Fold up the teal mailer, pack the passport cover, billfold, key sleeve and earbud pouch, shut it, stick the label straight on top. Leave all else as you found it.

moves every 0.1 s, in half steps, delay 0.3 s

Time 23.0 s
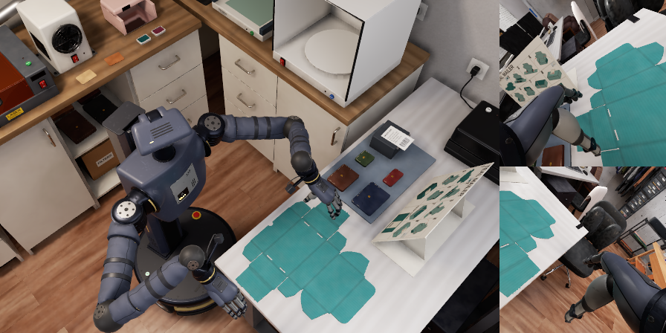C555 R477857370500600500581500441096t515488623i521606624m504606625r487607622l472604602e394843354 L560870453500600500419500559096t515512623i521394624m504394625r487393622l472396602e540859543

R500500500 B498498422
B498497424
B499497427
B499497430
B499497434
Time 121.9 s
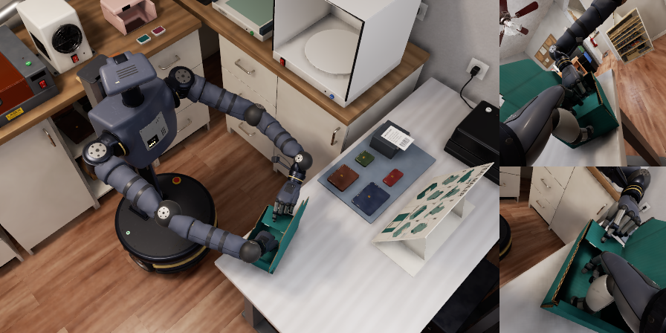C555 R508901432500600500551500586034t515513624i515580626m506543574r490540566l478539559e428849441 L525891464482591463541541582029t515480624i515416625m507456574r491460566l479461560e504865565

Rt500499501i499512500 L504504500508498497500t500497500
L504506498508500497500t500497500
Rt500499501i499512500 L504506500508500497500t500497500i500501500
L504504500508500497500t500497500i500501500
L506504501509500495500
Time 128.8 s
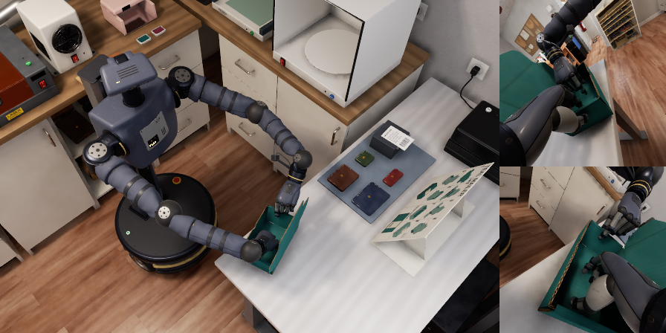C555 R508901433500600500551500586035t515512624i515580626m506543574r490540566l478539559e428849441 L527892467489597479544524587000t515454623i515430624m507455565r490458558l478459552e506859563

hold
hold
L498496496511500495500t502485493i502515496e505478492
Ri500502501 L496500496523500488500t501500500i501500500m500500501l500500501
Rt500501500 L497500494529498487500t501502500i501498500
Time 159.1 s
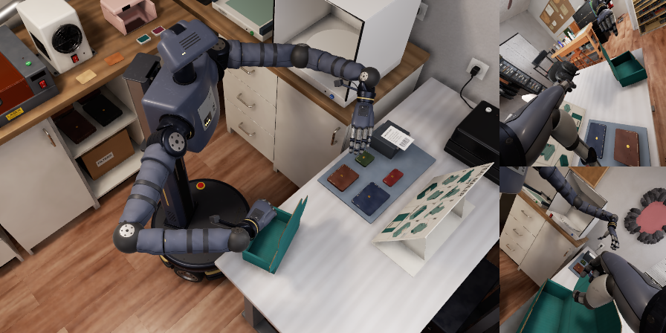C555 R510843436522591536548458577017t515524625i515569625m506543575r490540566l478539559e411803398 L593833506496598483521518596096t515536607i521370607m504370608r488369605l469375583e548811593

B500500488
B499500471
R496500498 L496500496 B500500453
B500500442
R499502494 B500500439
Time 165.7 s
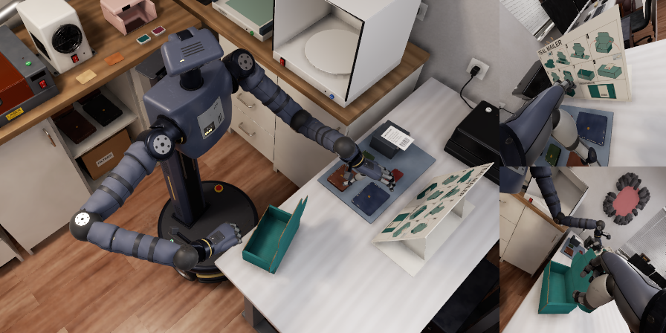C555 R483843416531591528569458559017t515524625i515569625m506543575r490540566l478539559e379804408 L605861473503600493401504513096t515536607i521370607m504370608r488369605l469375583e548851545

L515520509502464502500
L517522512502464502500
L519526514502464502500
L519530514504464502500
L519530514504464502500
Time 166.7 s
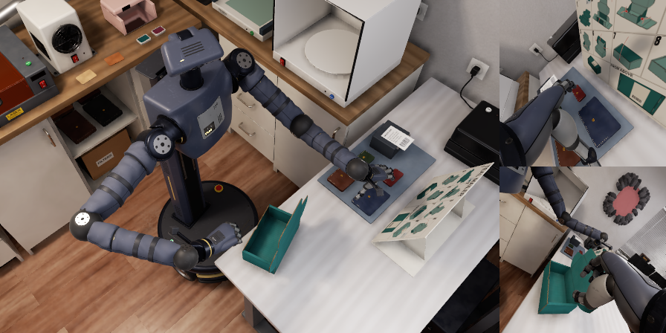C555 R483843416531591528569458559017t515524625i515569625m506543575r490540566l478539559e379804408 L614875479501600499416500446096t515536607i521370607m504370608r488369605l469375583e547844532

L512552521
L513564527
L510544519
L503516506
hold
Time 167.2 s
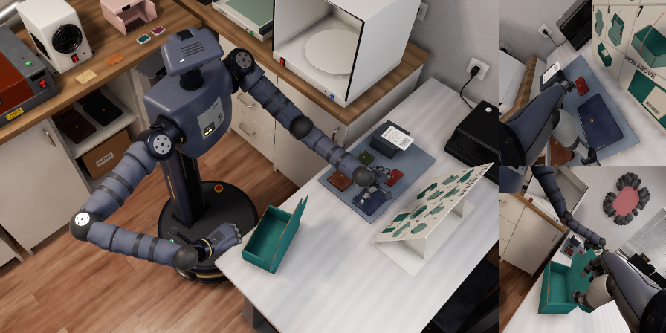C555 R483843416532591528569458559017t515524625i515569625m506543575r490540566l478539559e379804408 L617885483500600500427500432096t515536607i521370607m504370608r488369605l469375583e547842529

hold
hold
hold
L498518500
L498538498
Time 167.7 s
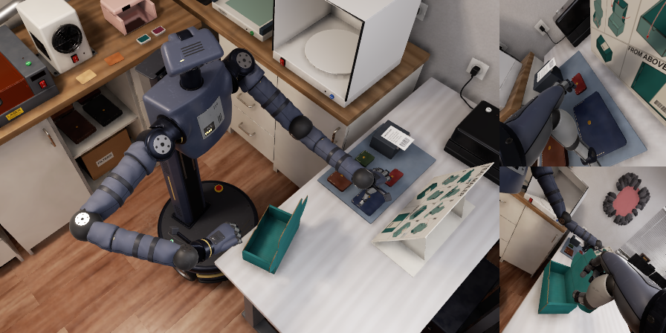C555 R483843416532591528569458559017t515524625i515569625m506543575r490540566l478539559e379804408 L618891486500600500427500432096t515536607i521370607m504370608r488369605l469375583e546844530

L498544498
L498536498
L498532500
L500528500
L500518500
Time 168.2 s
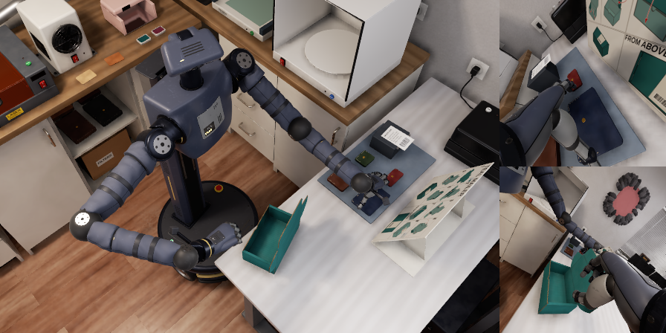C555 R483843416532591528569458559017t515524625i515569625m506543575r490540566l478539559e379804408 L618899486500600500427500432096t515536607i521370607m504370608r488369605l469375583e545844529

hold
hold
hold
hold
hold
Lt500493506i500508507m500508507r500509508l502507508
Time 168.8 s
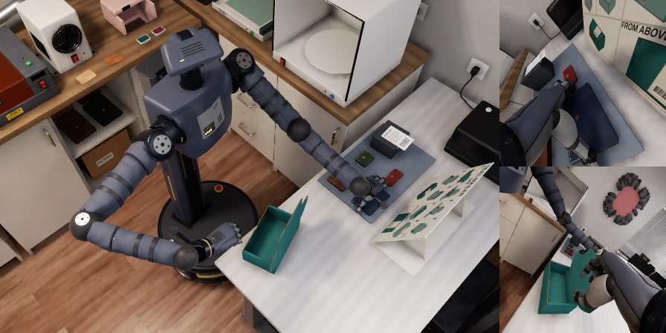C555 R483843416531591528569458559017t515524625i515569625m506543575r490540566l478539559e379804408 L618904486500600500427500432096t515536607i521370607m504370608r488369605l469375583e544844527

Lt500488510i500512510m500512510r500513510l503510511
Li500512510m500512510r500513510l502510511
Lt500492506i500508506m500512508r500507504l501505505
Lt500497502i500502500m500503499r500502501
Lt500499498m500502498r500502501
Lt499495502i500505502m500505501r500501500l500504503
hold
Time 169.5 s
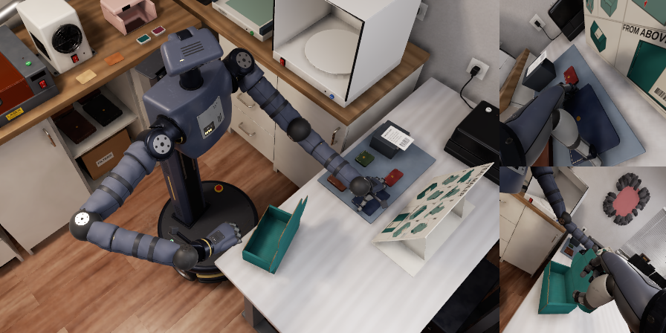C555 R483842416532591528569458559017t515524625i515569625m506543575r490540566l478539559e379804408 L618903486501600500427501432096t515529614i521379616m504376616r488380614l472385594e544844528

Lt498498501i500508504m500506503r500504501
Lt498495502i500509504m500507503r500503501l500502501
Lt499493503i500508504r500501501
Lt499492504
L498502500500508502500t500491504i500508504m500506503r500502501
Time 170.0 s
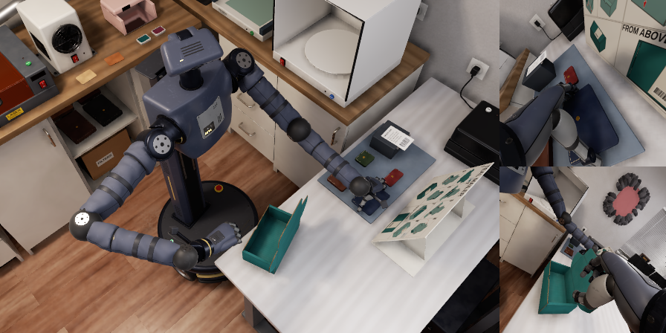C555 R483843416532591528569458559017t515524625i515569625m506543575r490540566l478539559e379804408 L618903486501600500427501432096t515527614i521380616m504378615r487380613l472389597e544844528

L498494500500524502500
L500484500500534502500t500489505i500510505m500505503r501504502l500500501
L500476500498538500500e507532553
L498470498498538500500t499487505i499511505
L496466496500538500500
L495458491500536500500t500485505i499511504m500504501r500504502
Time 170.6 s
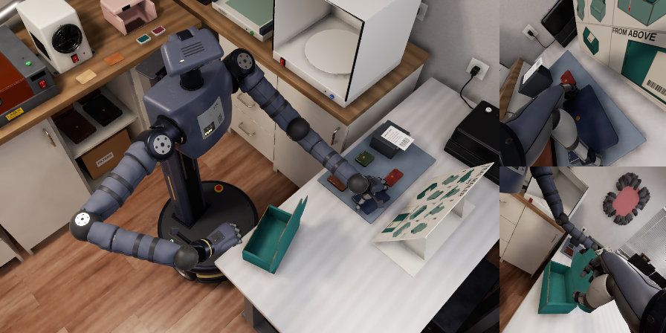C555 R483843416531591528569458559017t515524625i515569625m506543575r490540566l478539559e379804408 L618901486500600501418501443096t515525616i521381616m504381618r488381614l472390598e544849533

L495454491500536502500
L495454491500536502500t500485505i500513505m500506501r500505502
L493454491500536500500
L489458493500538500500t498484505i500514505r500506502
L482464496500538500500t498483506i500515506
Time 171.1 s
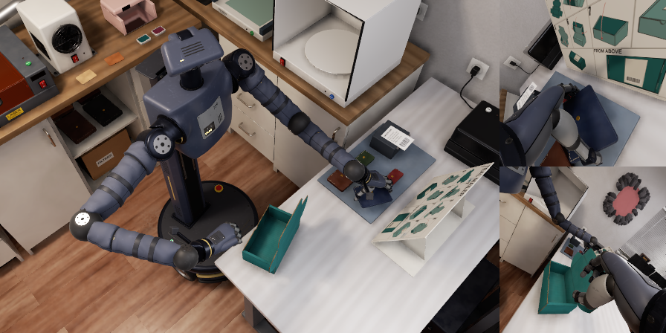C555 R483843416532591528569458559017t515524625i515569625m506543575r490540566l478539559e379804408 L617891484500600500403500476096t516522617i521382617m504381618r488382615l472391599e546853544

L476470500500536500500
L472476503500536502500t498481506i500516506m501506502
L465484505498536502500t499479506
L461490508498536500500t499478507i499516505e502510546
L457496510500536500500t500477506m500506501
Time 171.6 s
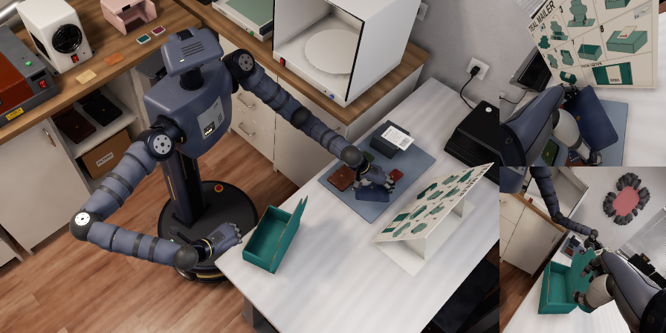C555 R483843416531591528569458559017t515524625i515569625m506543575r490540566l478539559e379804408 L613880482501600501401501512096t515522617i521383618m504383618r488383615l472391599e548854552

L453498512500538502500t500476507i499517506r500506502
L451500511500538502500t501474507i499517505m500506501
L451500511500536500500
L453500512500536500500
L453500512500536502500t499473507m500506502
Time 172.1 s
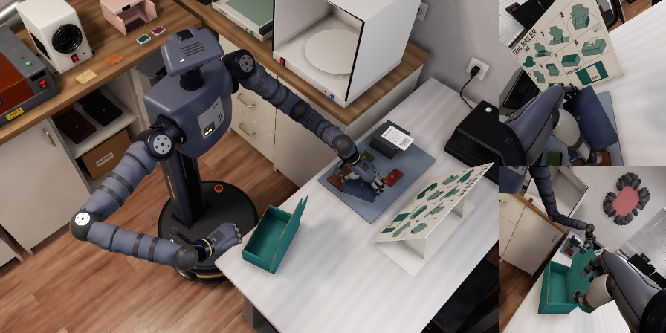C555 R483843416531591528569458559017t515524625i515569625m506543575r490540566l478539559e379804408 L601878484500600500411500546096t515522617i521384618m504383618r488383615l472391599e548857565

L453500514500536502500t499472507i500518506m500507502
L451500513500536502500
L453498512500538500500
L451500511500538500500
L451500511500536502500
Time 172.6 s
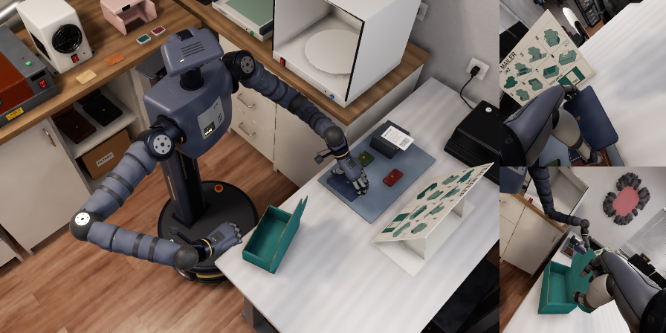C555 R483843416531591528569458559017t515524625i515569625m506543575r490540566l478539559e379804408 L588878488500600500432500574096t515522618i521384618m504384619r487384616l472391599e546859576

L453500512502536502500t500474507i499517505m500506501
L453498512500536500500
L453500512500536500500
L451500511500538502500
L451498511500538502500
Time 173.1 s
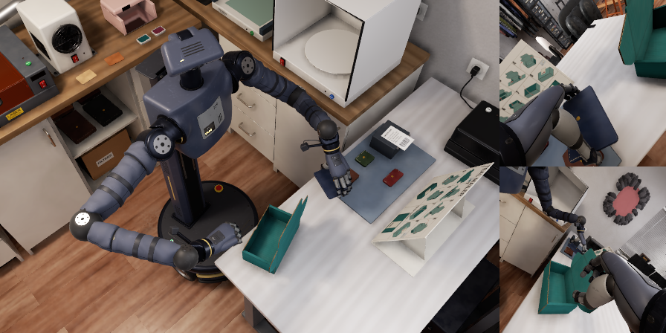C555 R483843416531591528569458559017t515524625i515569625m506543575r490540566l478539559e379804408 L574878491500600500462500593096t515522618i521384618m504384619r487384615l472391599e546858585

L453498512500536500500t499473507r501506503
L453500512500536500500
L449500511502536502500
L443500509502536502500r500508503
L443500503500536500500
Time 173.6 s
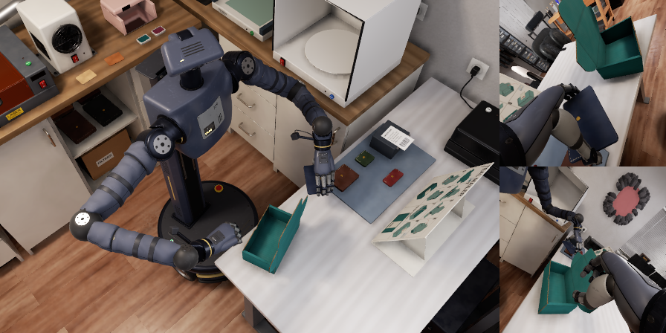C555 R483843416531591528569458559017t515524625i515569625m506543575r490540566l478539559e379804408 L561877494501600500497500600096t515522618i521384618m504384618r487384616l472391599e546856591

L446502493500538500500
L449500483500534500500
L454502474500530500500
L459502462500522502500
L466502453
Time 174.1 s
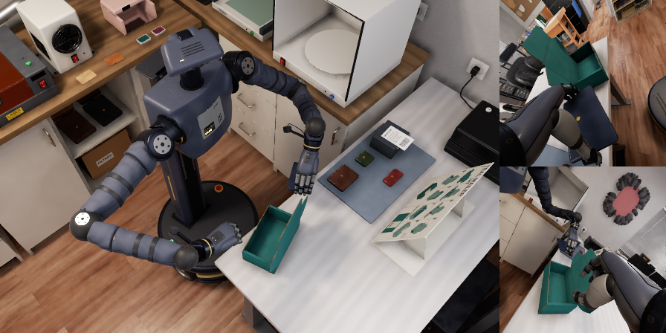C555 R483843416531591528569458559017t515524625i515569625m506543575r490540566l478539559e379804408 L546878495501600500532500595096t515522618i521385618m504384618r487385616l472391599e546856590

L466504437
L461506418
L459506406
L457506402
L457506402
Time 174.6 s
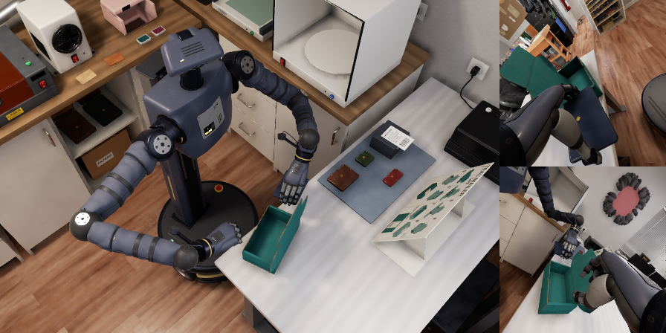C555 R483843416531591528569458559017t515524625i515569625m506543575r490540566l478539559e379804408 L535879483500600500547500588096t515522618i521385618m504384618r487385616l472391599e546859576

L457506402
L459506402
L459506402
L467504425
L485502466
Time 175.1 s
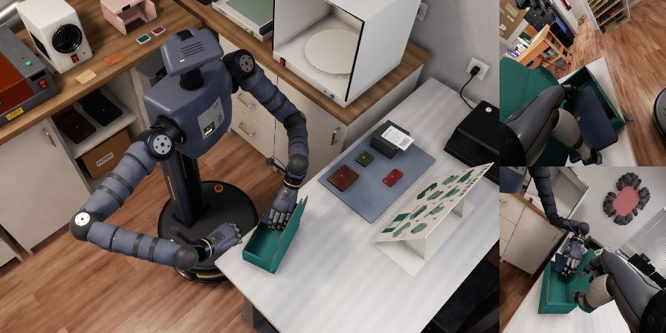C555 R483843416531591528569458559017t515524625i515569625m506543575r490540566l478539559e379804408 L523881456500600501547499588096t515522618i521385618m504384618r487385616l472391599e542860550

L498500496t498473507i500517506m501506502r501508503
hold
hold
hold
L504524496t498476507i500516505m500505501
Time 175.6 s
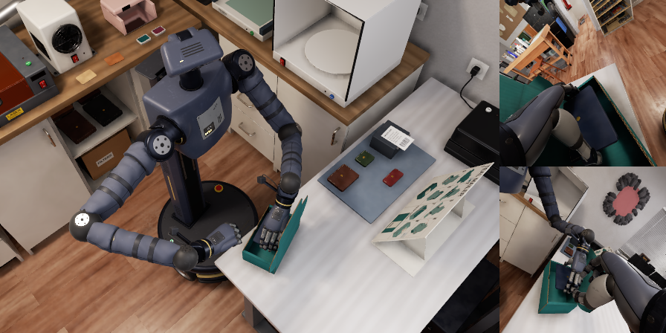C555 R483843416532591528569458559017t515524625i515569625m506543575r490540566l478539559e379804408 L517882441500600501547499588096t515522618i521385618m504384618r487385617l472391599e537858535

L506548497t498478507i500515505
L504560498m500504501
L502562500t499478506i500514504r500508503
L500560500
L500554502
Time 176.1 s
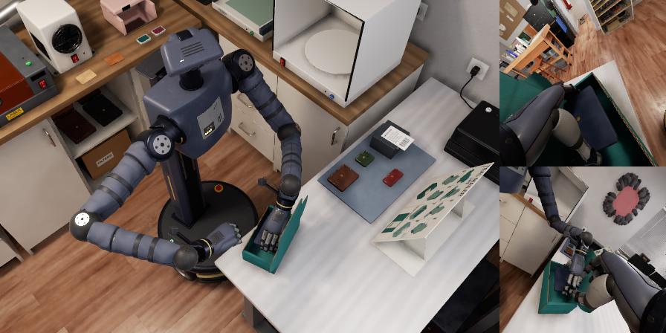C555 R483843416532591528569458559017t515524625i515569625m506543575r490540566l478539559e379804408 L517887440500600500547500588096t514523617i521385619m504384619r488385617l472391599e536859536

L500538502t499477507i500515505r500509503
L500524500t499476507i499516506m500505501
L500510500
Lt500474507i499516505
hold
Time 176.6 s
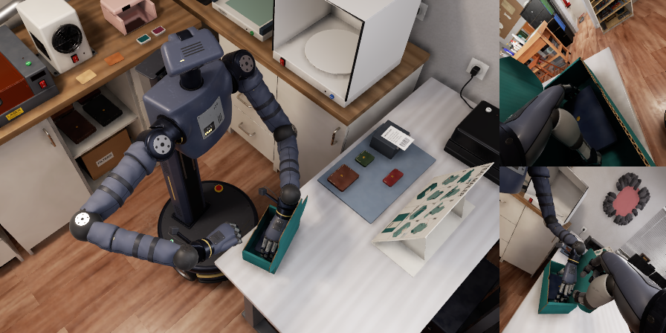C555 R483843416532591528569458559017t515524625i515569625m506543575r490540566l478539559e379804408 L518902440500600500547500588096t515522617i521385618m504384619r488384617l472391599e533863539

Lt500476507
L500502500t503481507i500511504m500503501r500506502
Lt498494502i500504501m500501500r500502501
Lt498500500i500499500m500499500r500499499l500499499
Lt498501499i500498499m500497498r500497498l500498498
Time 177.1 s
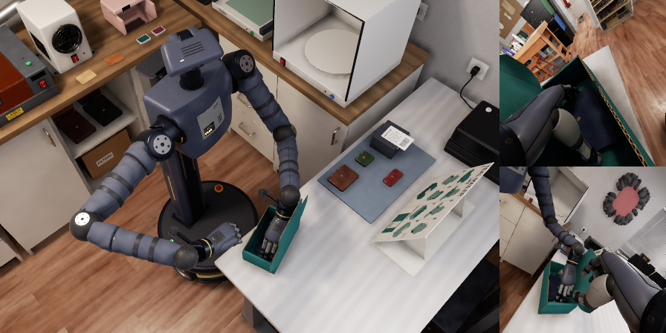C555 R483843416532591528569458559017t515524625i515569625m506543575r490540566l478539559e379804408 L518903440500600500547500588096t515522617i521385618m504384619r487385617l472391599e532863539

Lt504504497i500498498m500497497r500497498l500496497
Lt504505497i500498498m500497497r500497497l500496497
Lt498510491i500491492m500492493r500489491l499487488
Lt494508492i500491492m500491493r500492493l499490490
Lt496504495i500493494m500494496r500493495
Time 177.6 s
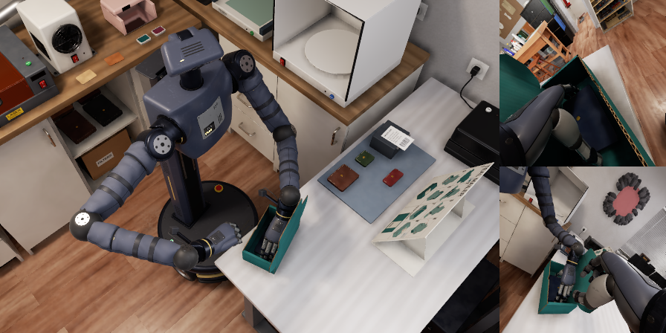C555 R483843416531591528569458559017t515524625i515569625m506543575r490540566l478539559e379804408 L518904440500600500547500588096t516525616i521381616m504381617r487381615l472391599e532864539

Li500499499l499496495
hold
Ll499497496
Ll499497496
hold
L500496500
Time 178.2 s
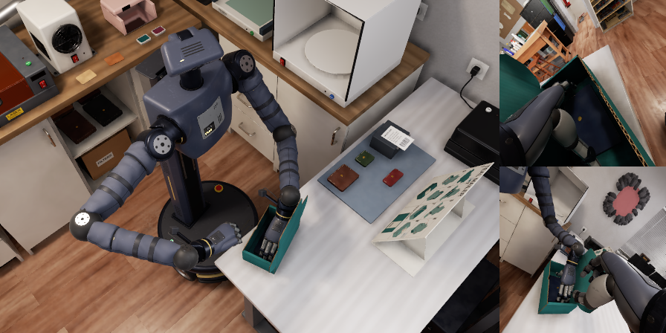C555 R483843416532591528569458559017t515524625i515569625m506543575r490540566l478539559e379804408 L518904440500600500547500588096t514534608i521373609m504372610r487371607l471380589e532863539

L500476500
L500454502
L499438508
L497432512
L497426516
L497426516
L497452510
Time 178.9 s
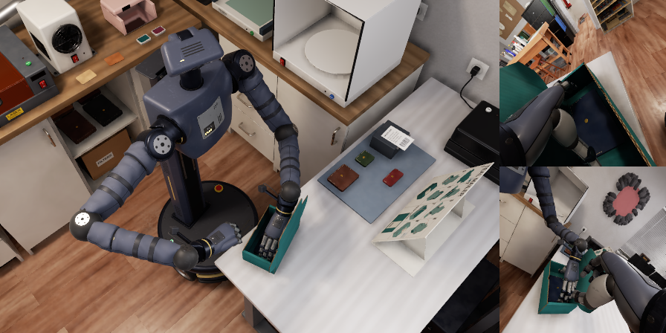C555 R483843416532591528569458559017t515524625i515569625m506543575r490540566l478539559e379804408 L517895441500600500547500588096t514534608i521373609m504372610r487371607l471379588e534862538

hold
hold
hold
L518496540500504500500t501498503i500503503m500504503r500506504l501505505
L537494580500508500500t501490508i500510508m500510508r500506505
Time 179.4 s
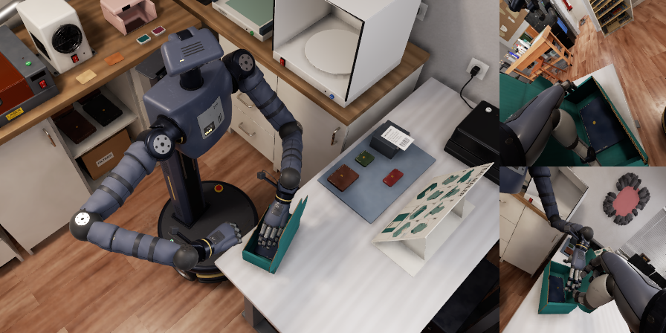C555 R483843416532591528569458559017t515524625i515569625m506543575r490540566l478539559e379804408 L517880444500600500547500588096t515534608i521373609m504372610r487371607l471379588e538858538

L545494597500510500500t501492507i500503502m500502501l500501502
L545492595500510500500t500500501i500503502m500502502r500503502l500501501e522504582
L544492592502510500500t500500499i500503503m500503503r500505503
L542494592502510500500t500500499i500503503m500504504
L546494591502510500500t500497501i500504503m500504503
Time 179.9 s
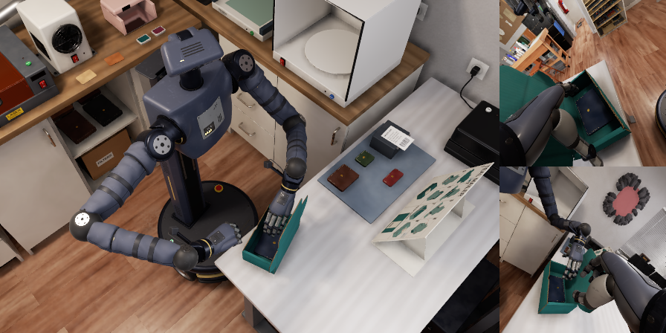C555 R483843416532591528569458559017t515524625i515569625m506543575r490540566l478539559e379804408 L523879457500600499551500586096t515527614i521379615m504379616r487377611l472385594e543859550

L550494589502510502500t500499501
L557494580500508500500t500499501
L564494566500508500500
L575494553502510500500t500497502i500502501m500501501
L586494542502510500500t500489505i500507503m500505502
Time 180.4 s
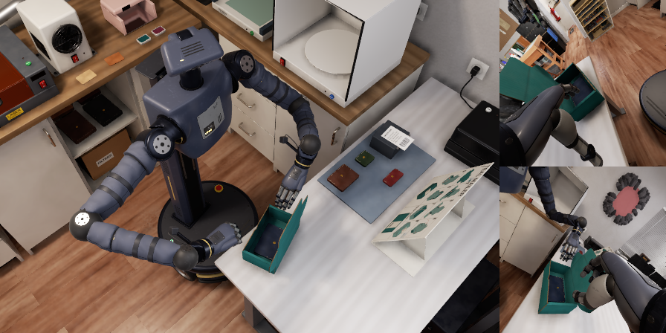C555 R483843416532591528569458559017t515524625i515569625m506543575r490540566l478539559e379803408 L535877482500600500559500581096t516526615i521382617m504381618r487381614l472385594e548857573

L593494533502510500500t500499501i501500500m500501500
L596496529502510500500i500498499
L598496527500508500500i500496498
L598494525500508500500t500502499
L594498525500510498500m500499500
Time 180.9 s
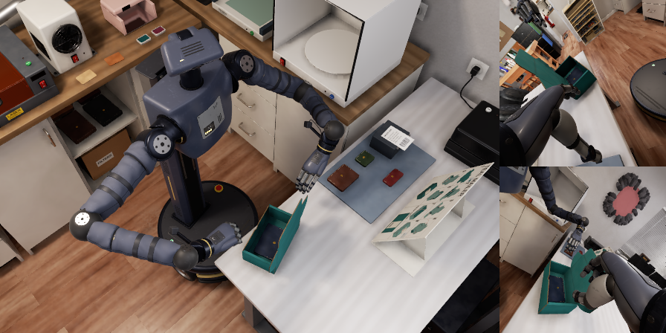C555 R483843416532591528569458559017t515524625i515569625m506543575r490540566l478539559e379803408 L557876496500600500566500575096t515519618i521387619m504385619r487382614l472385594e552850584

L588504526500510498500
L572520529
L553538531502502500500
L535558533
L523564532
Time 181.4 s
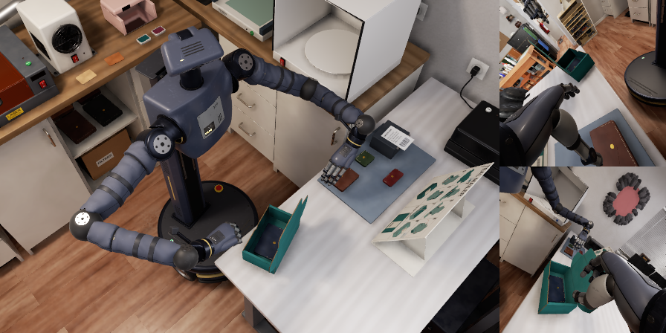C555 R483843416532591528569458559017t515524625i515569625m506543575r490540566l478539559e379803408 L583875504500600499572501569096t516524617i521383617m504382618r487382614l472385594e558843580

L512542521500500498500
L503514506
hold
hold
L502518504500498500500
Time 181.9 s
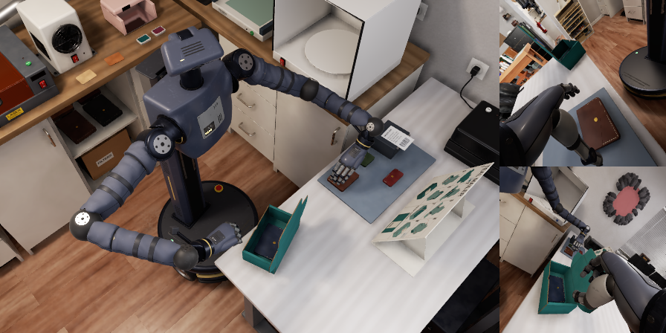C555 R483843416531591528569458559017t515524625i515569625m506543575r490540566l478539559e379803408 L592888512499600500573500568096t516524617i521383617m504382618r487382614l472385594e558844580

L505538507500496500500
L504542504500496500500
L502538502
L500534500
L500528500
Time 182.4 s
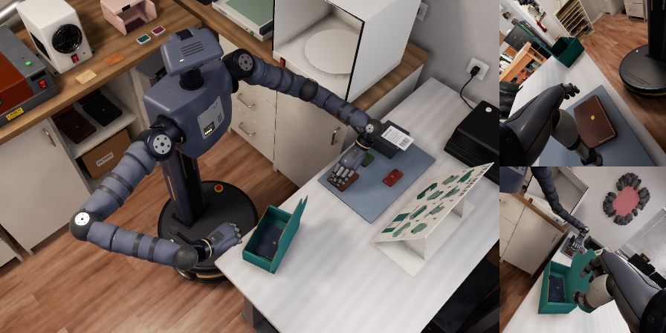C555 R483843416532591528569458559017t515524625i515569625m506543575r490540566l478539559e379803408 L593893512500600500572500569096t516524617i521383617m504382618r487382614l472385594e557845580

L500516500
L500506500
hold
hold
Lt500498502i500503503m500504503r500503503l500504503
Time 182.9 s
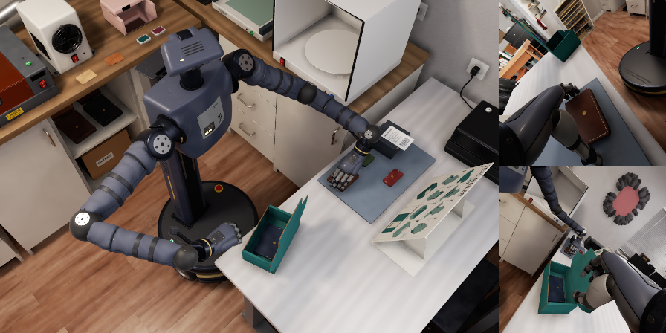C555 R483843416531591528569458559017t515524625i515569625m506543575r490540566l478539559e379803408 L593901513500600500571500570096t516524617i521383617m504382618r487382614l472385594e555847579

Lt500488506i500511507m500512507r500511507l500511508
Lt500488506i500512507m500513506r500512507l500511508
Lt500490505i500509504m500513504r500513505l500510507
Lt500496502i500500499m500506502r500505502l500504502
Lt500495501i500505502m500501500r501500500l500503501
Lt500479504i500511504m500503501r501503501
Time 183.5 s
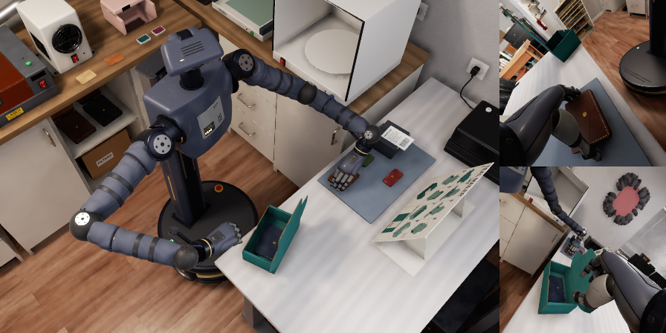C555 R483843416532591528569458559017t515524625i515569625m506543575r490540566l478539559e379803408 L593901512500600500571500570096t515516621i521389622m504389623r487390620l472394601e555847578

Lt500466504i500520506m500508501
Lt500462503i499524506m500511502r500505501
Lt500463502i499524505m500512501r500505501
Lr500507502
Lt500474503i500517504m500507501
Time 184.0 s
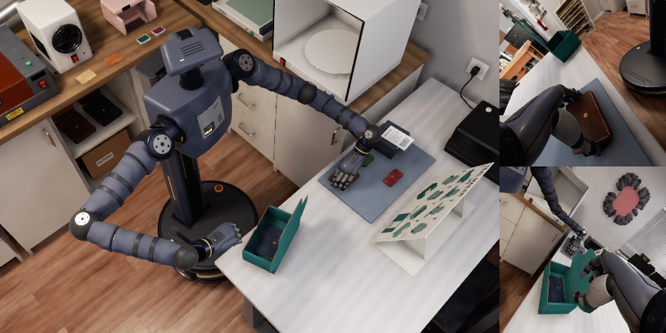C555 R483843416532591528569458559017t515524625i515569625m506543575r490540566l478539559e379803408 L593900513500600499571501570096t515512622i521392623m504393624r488393621l473402606e555847578

Lt500484503i500512504m501504501r500503501
Lt500489502i500509503m500503501
L500500502t499490502i500508503
L500482500502494500500t499488502i500510503
L498458498500490500500t499487502
L493430489500488500500t499485502
